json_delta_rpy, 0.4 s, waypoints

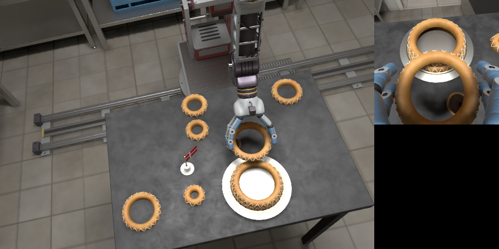R 772 -51 94, 68 -6 -73, -8 -100 0, 120, tips 19 -68 147, 18 68 147, -18 73 145, -18 -72 145. Camera 1222 -245 1075, -49 0 -87, 18 98 -10

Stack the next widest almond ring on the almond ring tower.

{"arm": {"position": {"x": 96.5, "y": -8.6, "z": 10.7}, "index": {"index_x": 0.0, "index_y": -0.1, "index_z": 0.1}, "middle": {"middle_x": 0.0, "middle_y": -44.1, "middle_z": 4.0}, "ring": {"ring_x": 0.0, "ring_y": 42.1, "ring_z": 4.0}}}
